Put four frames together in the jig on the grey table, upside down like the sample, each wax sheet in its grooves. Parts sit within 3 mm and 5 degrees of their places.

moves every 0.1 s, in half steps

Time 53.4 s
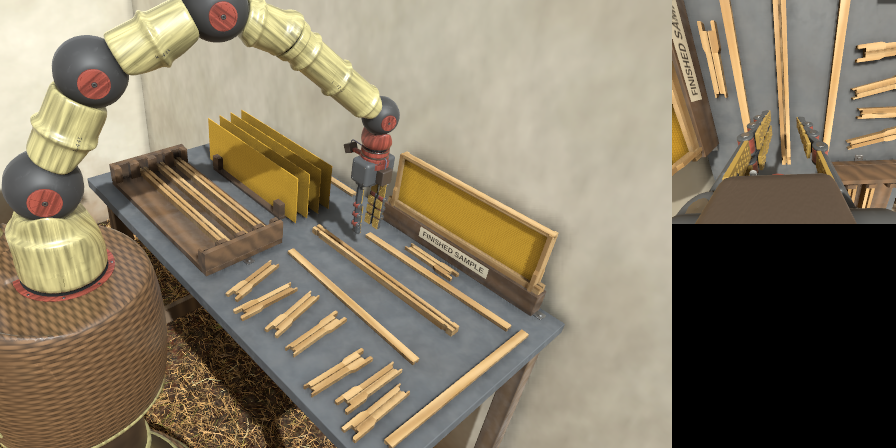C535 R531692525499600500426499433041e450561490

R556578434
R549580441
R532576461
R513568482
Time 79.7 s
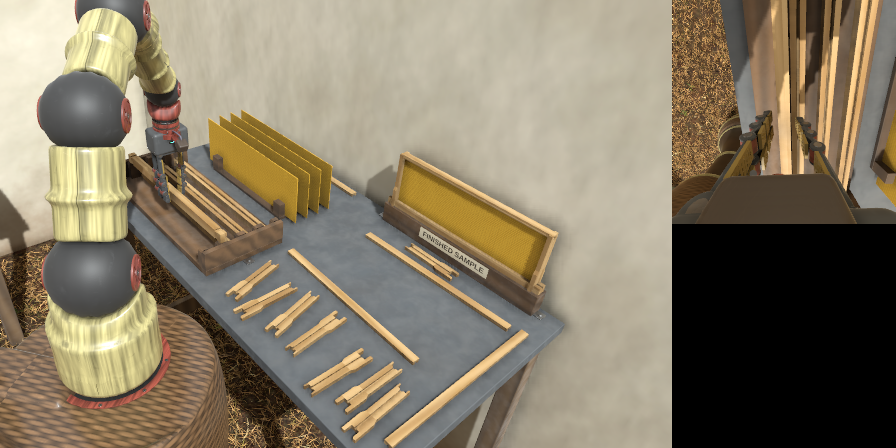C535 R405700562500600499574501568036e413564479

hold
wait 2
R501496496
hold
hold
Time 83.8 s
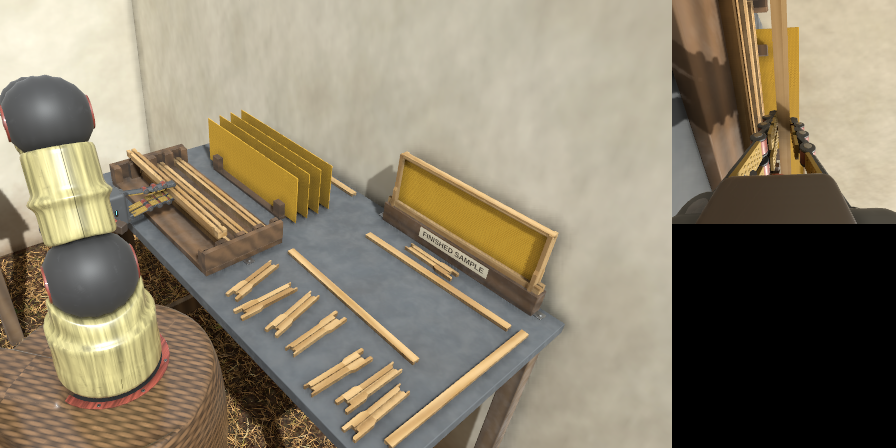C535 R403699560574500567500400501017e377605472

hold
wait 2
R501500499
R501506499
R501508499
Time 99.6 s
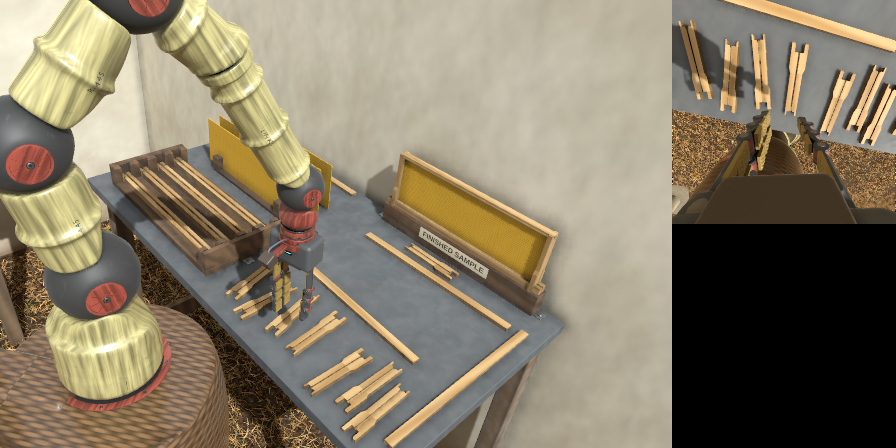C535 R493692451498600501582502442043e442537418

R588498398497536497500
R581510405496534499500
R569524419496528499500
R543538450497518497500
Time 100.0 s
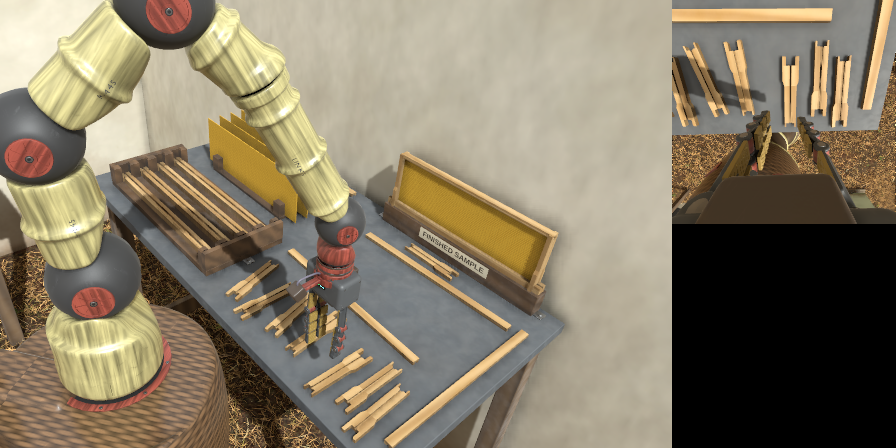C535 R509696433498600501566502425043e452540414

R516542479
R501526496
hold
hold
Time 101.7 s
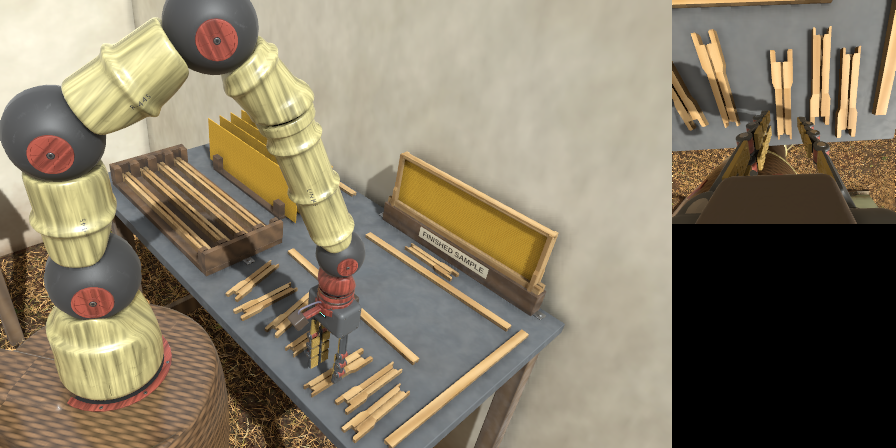C535 R509711432499600500565501424043e463547417

R496544499
R496530499500500500479
R497514500
hold
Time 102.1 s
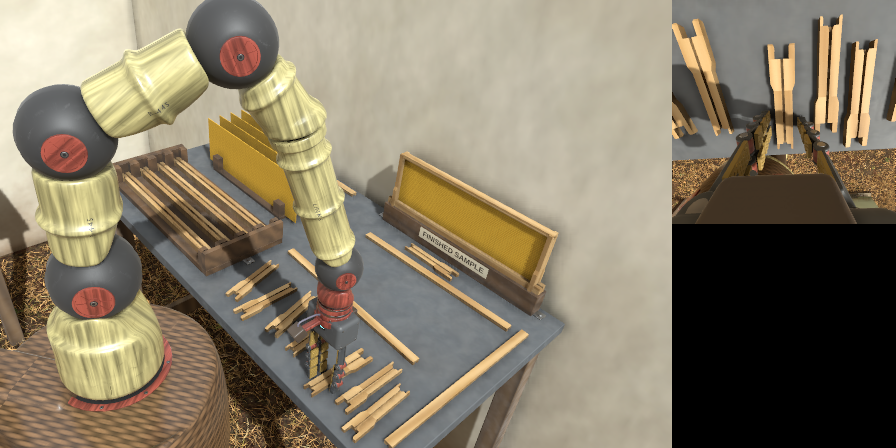C535 R509717432499600500565501424042e469552419

R497498497
hold
hold
R499498499500500500490
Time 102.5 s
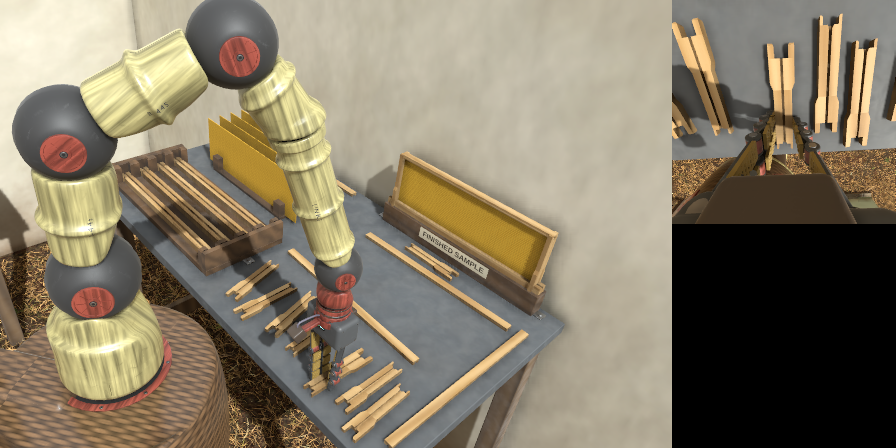C535 R509717432499600500565501424026e469552419

R499498499500500500490
R497498500500500500490
hold
hold
hold
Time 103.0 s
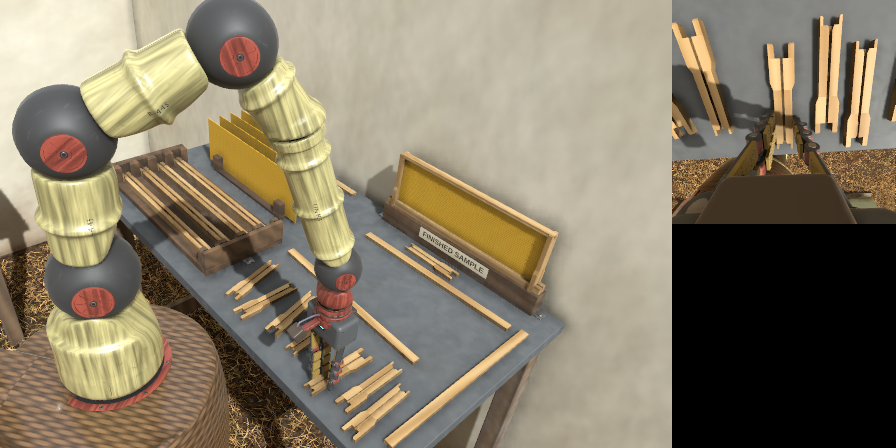C535 R509717432499600500565501424026e469552419

R499474499
R499452499
R499452499
R497468497
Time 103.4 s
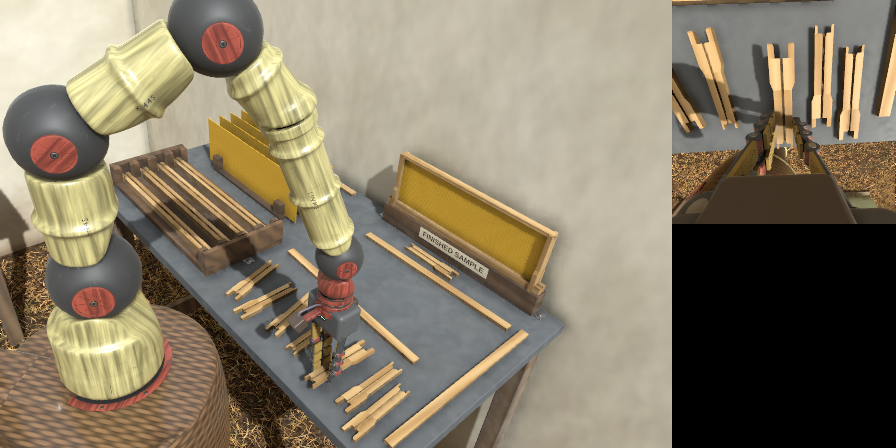C535 R509710432499600500565501424026e464548417

R499484499
hold
hold
hold
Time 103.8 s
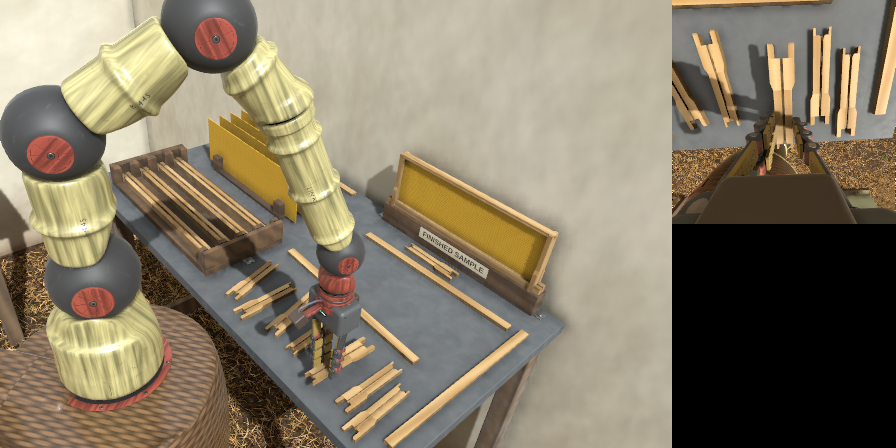C535 R509709432499600500565501424026e463547417

hold
hold
R497496497
R497496497
hold
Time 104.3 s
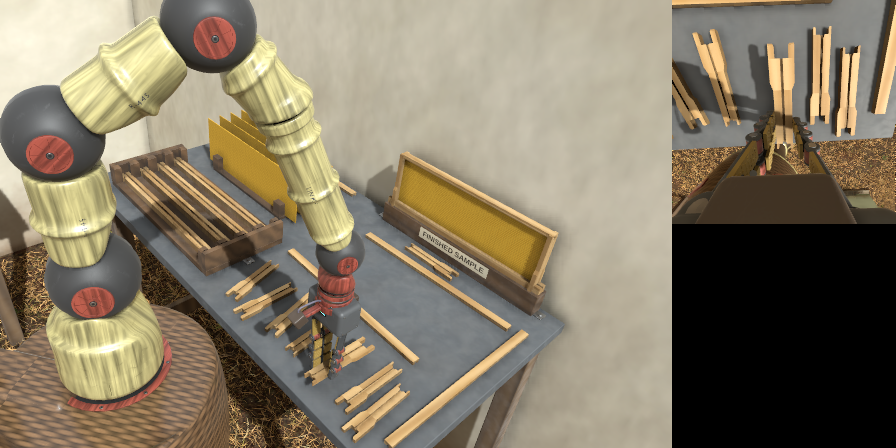C535 R509708432499600500565501424026e463547417

hold
B502502500
B507508500
B515517500
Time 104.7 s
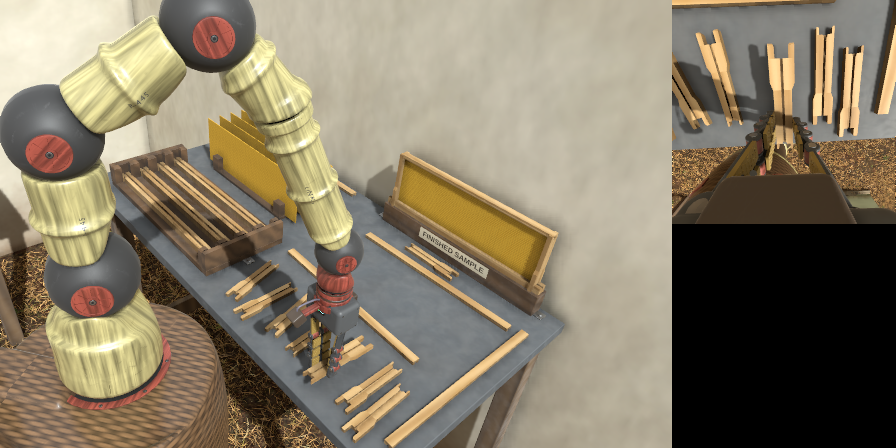C535 R508709434498600500565501424026e462547418

B522527500
B529535501
R496496504499500499500 B534541501
B539545501
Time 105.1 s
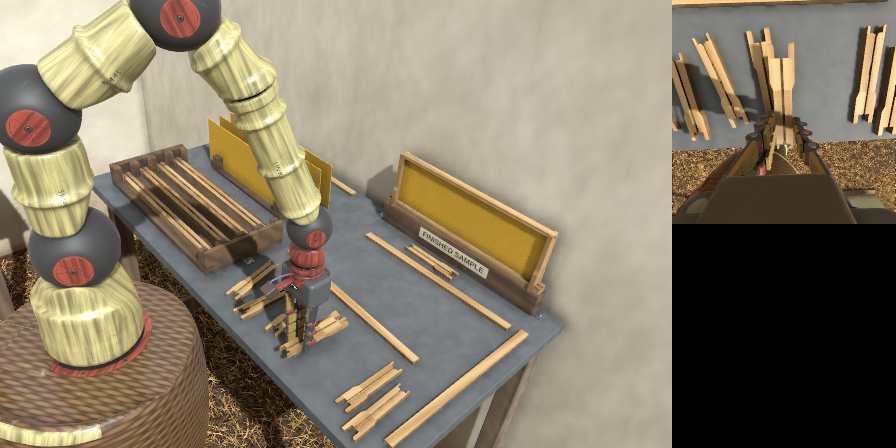C535 R494708450499600500565500424026e449546432

R501498499 B541548500
B542550500
B542550501
B540547501
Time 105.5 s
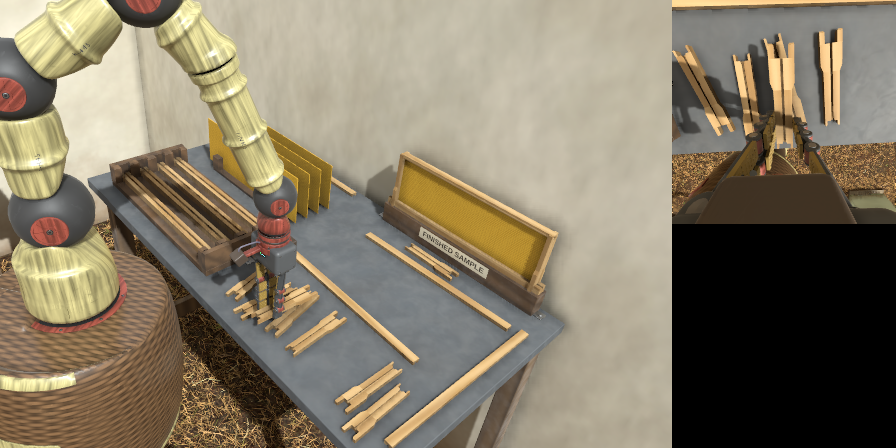C535 R476708472499600500565500424026e432547454

B537543501
B532537501
B525530500
B518522500
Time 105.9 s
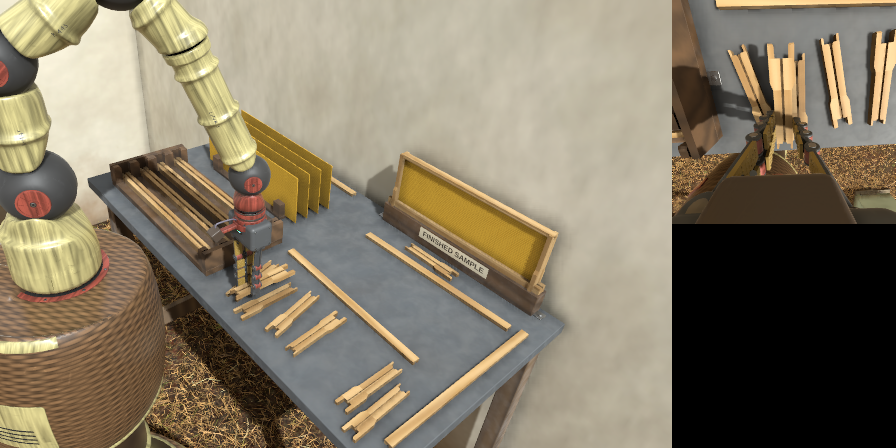C535 R464708488499600499566500424026e419546471

B511513500
hold
hold
hold
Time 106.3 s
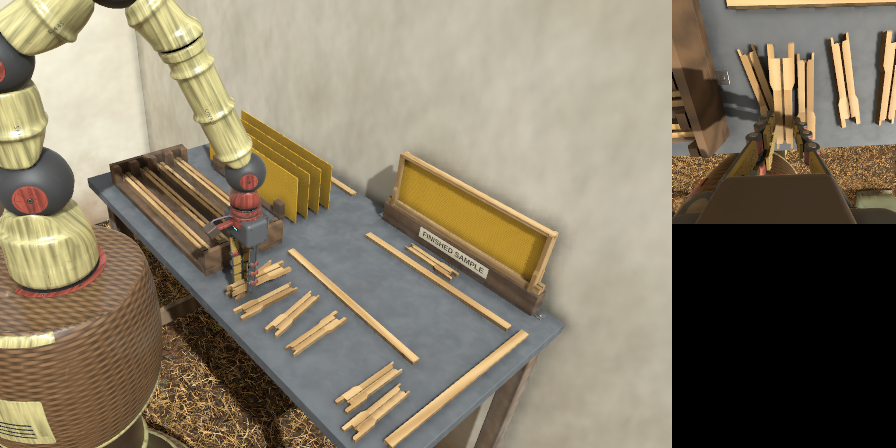C535 R462708489499600500566501424026e416546474

hold
hold
hold
hold
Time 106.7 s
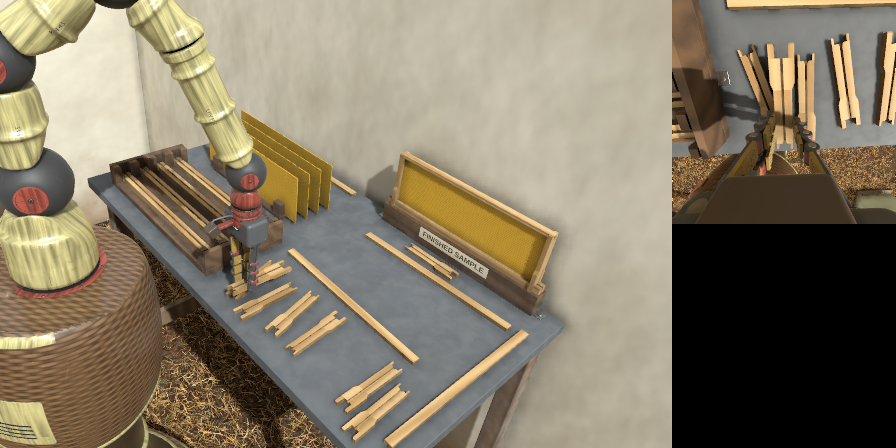C535 R462708490499600500566500425026e416547474

hold
R499472499
R497444503499498501500
R494414508494490506500
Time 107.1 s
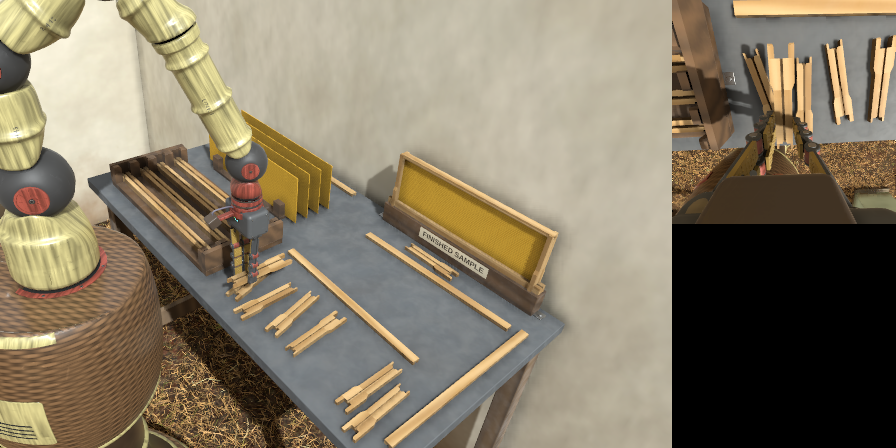C535 R462701490498600499567500426026e412544473

R490400515487482513500
R490400530478472521500
R490412541468462528500
R489434547463456528500
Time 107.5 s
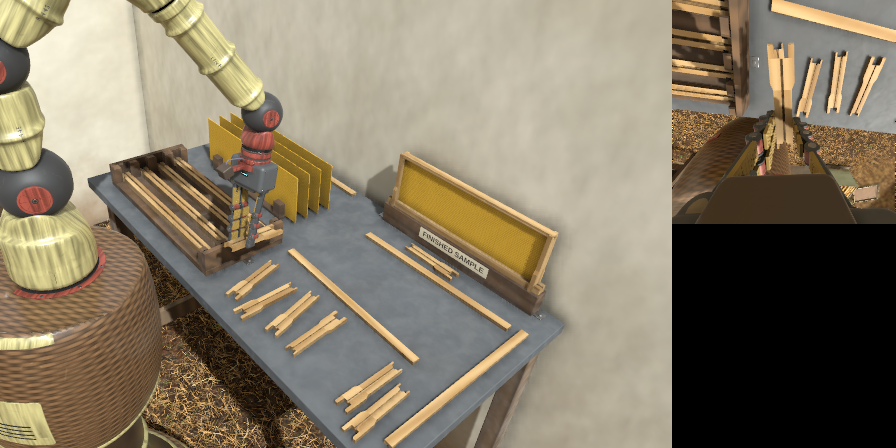C535 R460681497486597479582500443026e406538476

R488454548460454525500
R485470545459454521500
R485478545459454518500
R485486545456454515500
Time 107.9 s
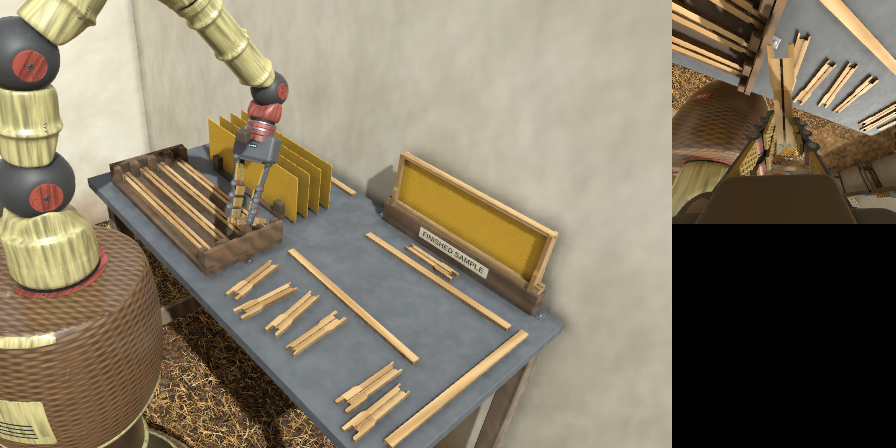C535 R458675508485583446597500474026e412542492

R487490546455454511500
R487496546455454505500
R487496546453452501500
R487496546455452497500
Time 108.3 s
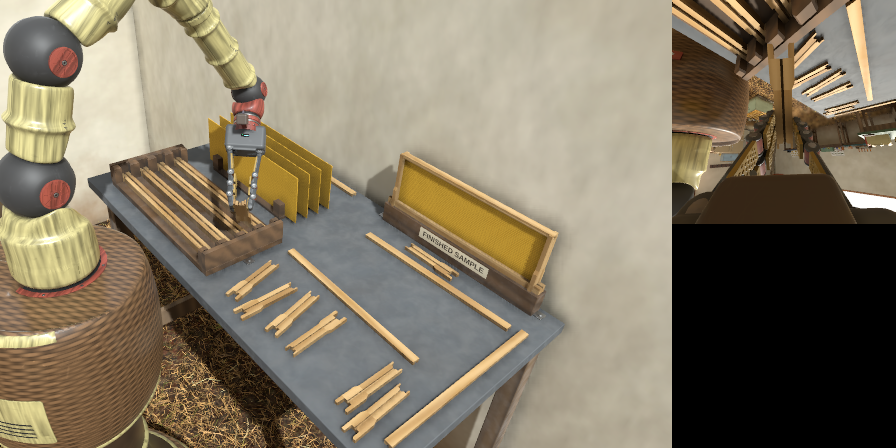C535 R456674518507559420600501509026e413552513

R488494548455454494500
R489494547455454488500
R491496548456454484500
R489498549458454482500
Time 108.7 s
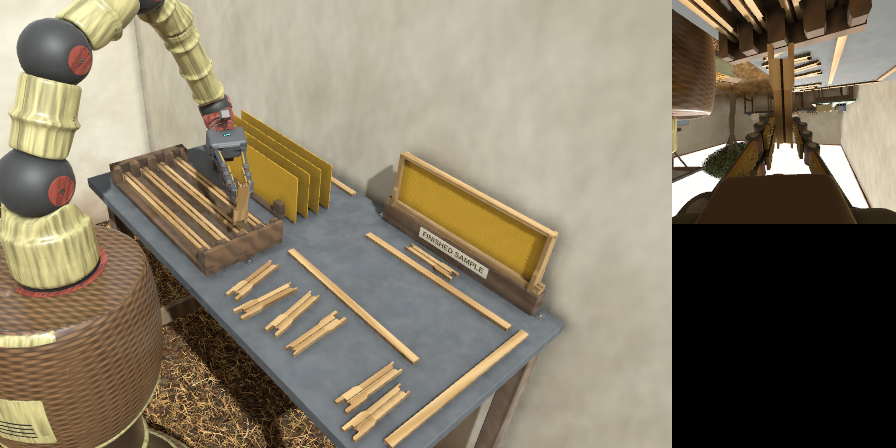C535 R454673529540529413591500542026e405564531

R491500548459454478500
R491514545464456477500
R492530538472464480500
R495542521485478487500
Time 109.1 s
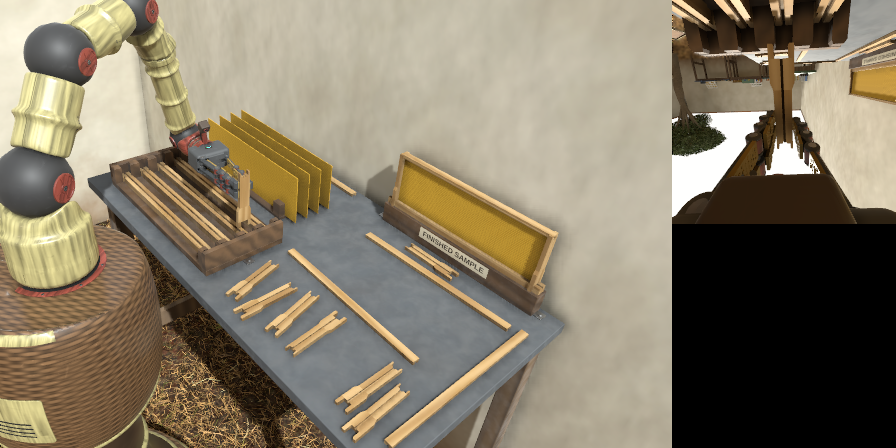C535 R452678539565501424576501565026e397580545

R500542506494490494500
R501524496
R503506494
R501498496
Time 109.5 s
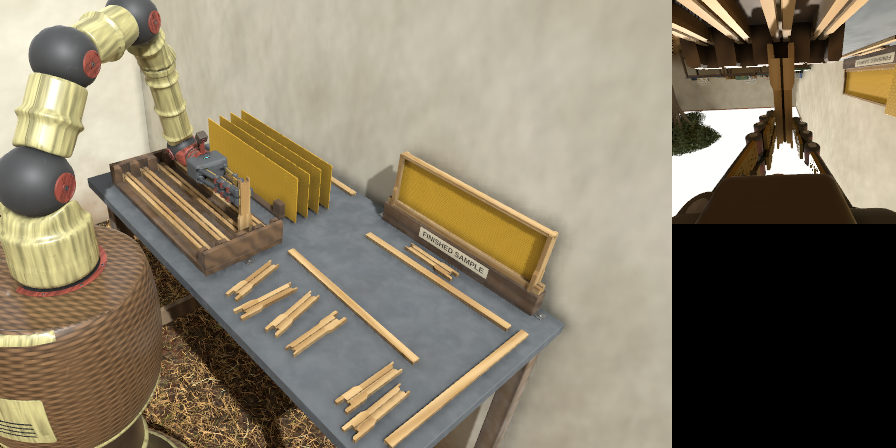C535 R453683539567499426574500567026e396586549

hold
hold
hold
R501498499
R503498497
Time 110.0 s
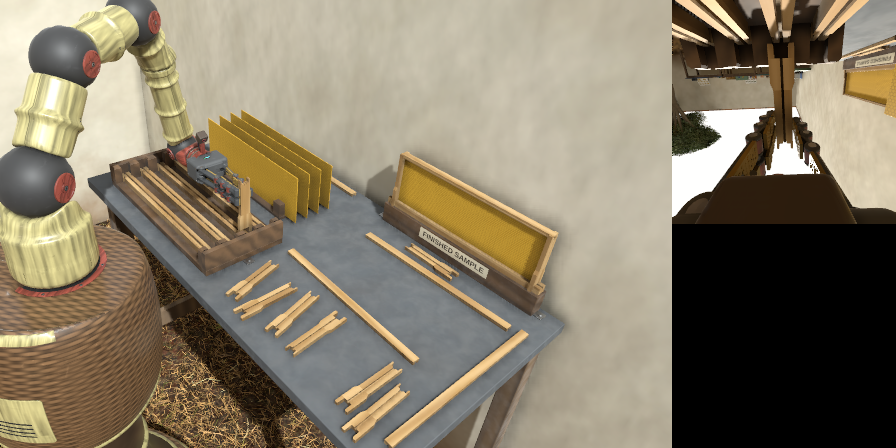C535 R453683539567500426574500567026e396586549

R503498497
hold
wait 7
R503500494
R504502493
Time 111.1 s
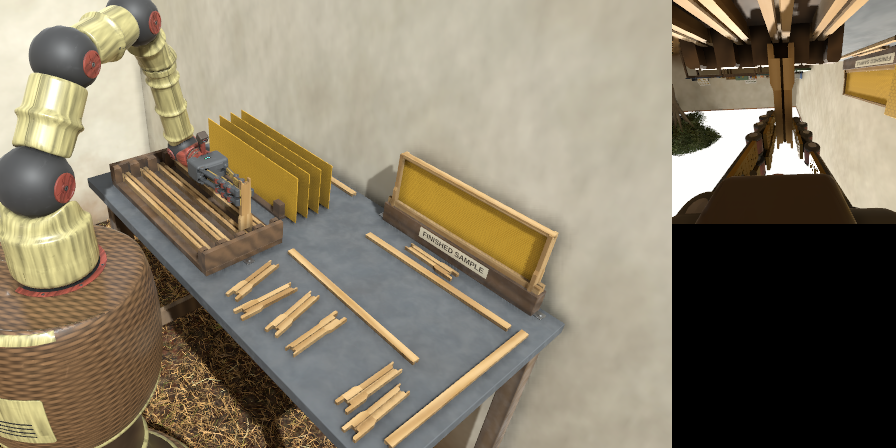C535 R453683538567500426574500567026e396586549

R506504492
R504504493
R501506496
R500506497
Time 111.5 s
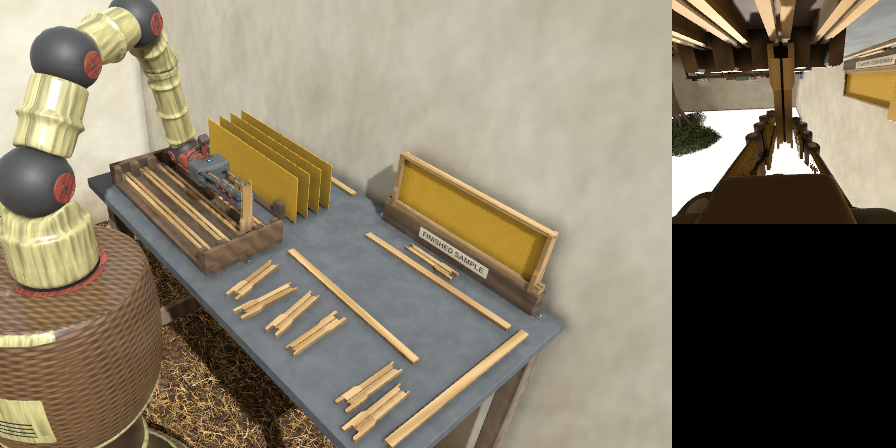C535 R454685538567500426574500567026e397587549

R500506497
R501506499
R501508499
R500508497
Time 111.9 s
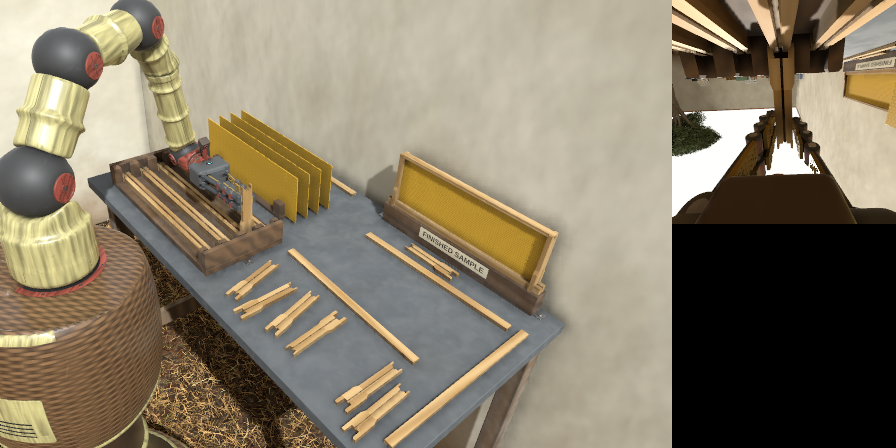C535 R454687538567500426574501567026e397589550

R499506499
R499506499
R499508499
R500508497
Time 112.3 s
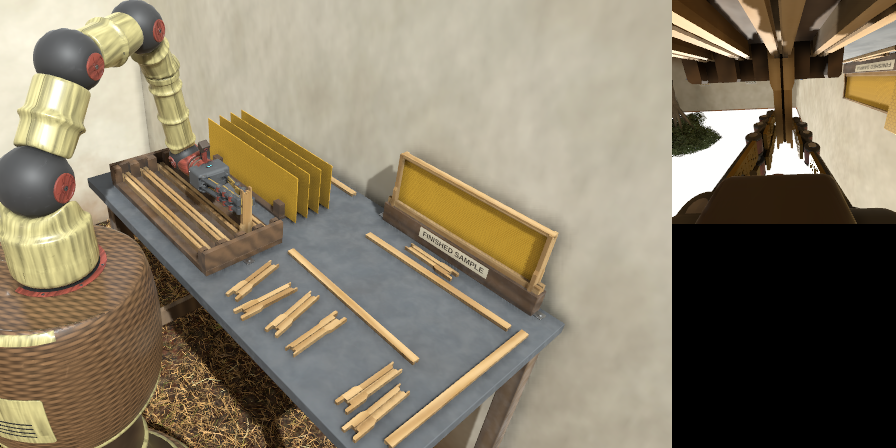C535 R454689538567500426574500567026e397591551

hold
hold
R500498497500500500514
hold
hold
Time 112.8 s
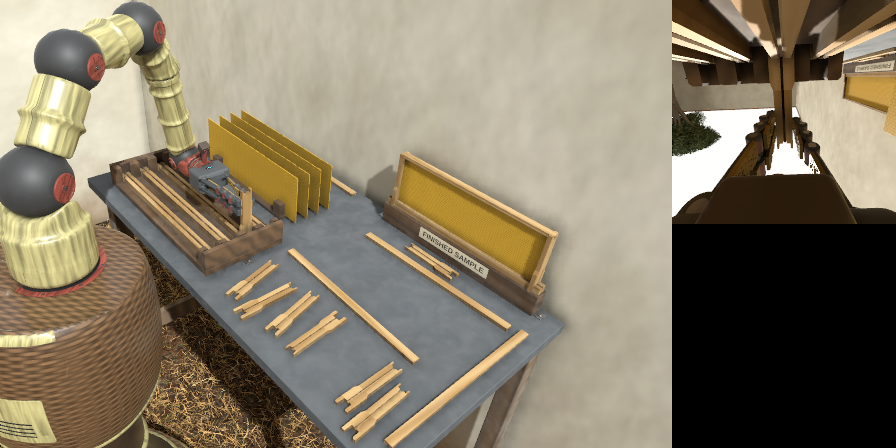C535 R454689538567499426574501567026e398592551

hold
hold
hold
hold
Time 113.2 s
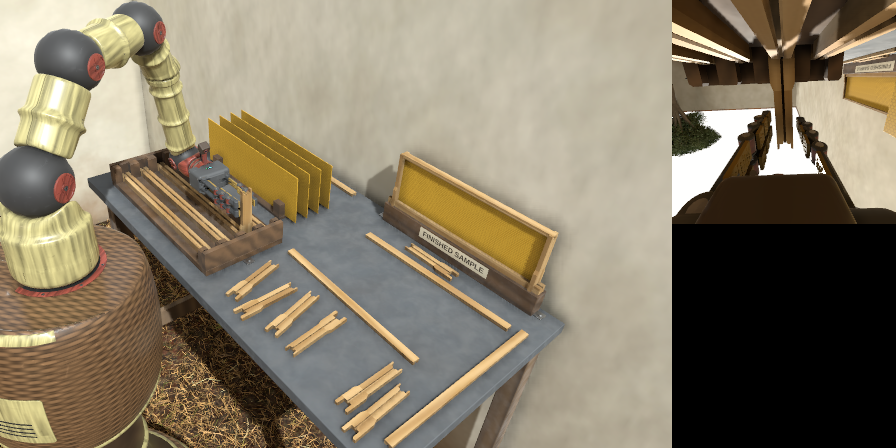C535 R454690538567499426574501567040e398592551

hold
hold
hold
hold
R486484514
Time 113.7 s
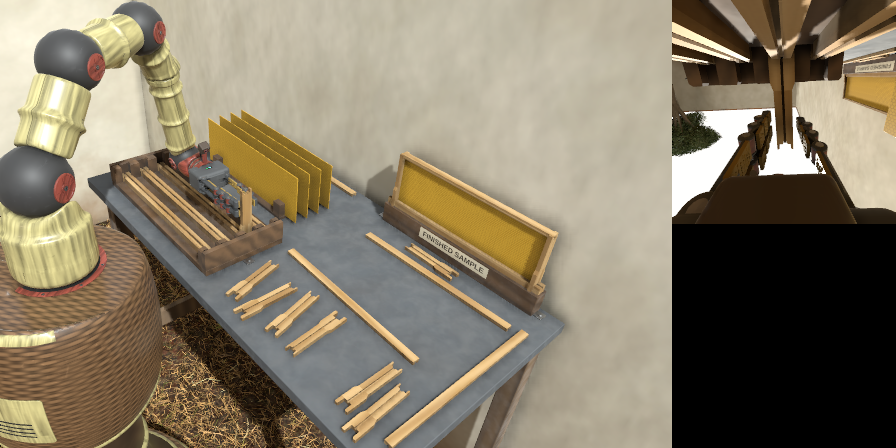C535 R454689538567499426574501567040e398592551

R470466532
R460440545
R461424538503504503500
R492428491514518512500
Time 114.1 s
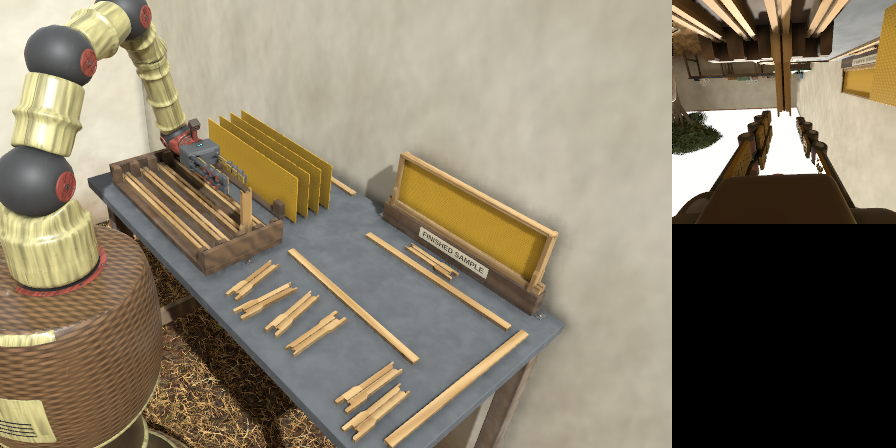C535 R446677546566502425575501566040e391584550

R529444438525532520503
R555474405535540525500
R559500398542546523500
R557514398545548520500
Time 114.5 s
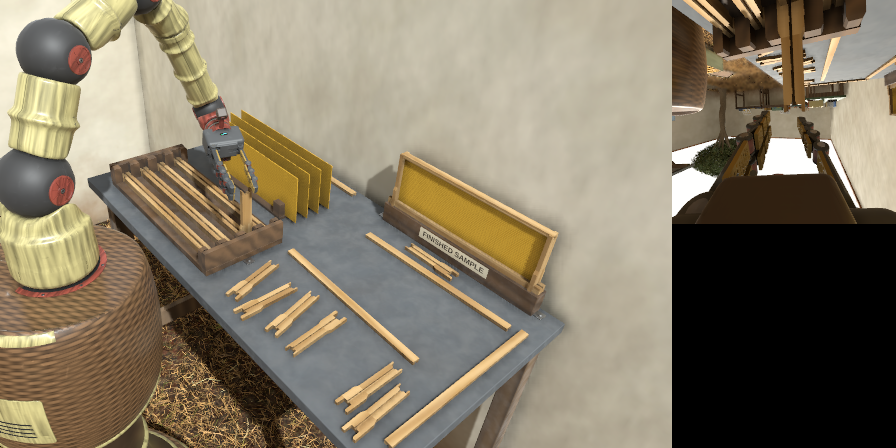C535 R456673527537533413592500540043e403565533

R555520402545546518500
R554522400546546513500
R554522400549546508500
R555522399549546502500
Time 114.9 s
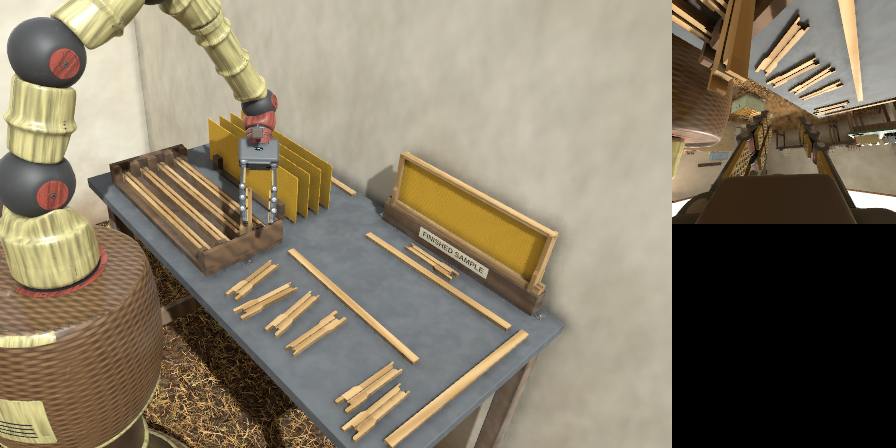C535 R468679506504565424600501506043e418554511

R554522400550546499500
R554522403548544495500
R554520406547544491500
R552520405547544488500
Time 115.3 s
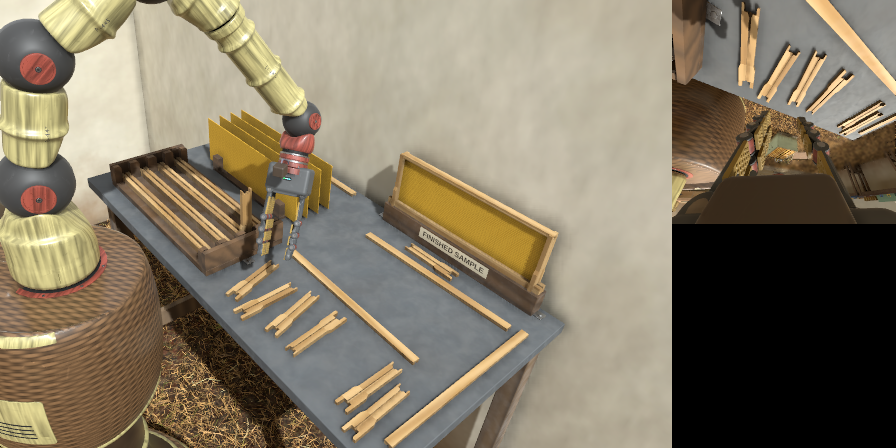C535 R481684485485588454596501471043e425547488

R554520403545544484500
R557522403543544478500
R558526405540544475500
R552536413536540474500
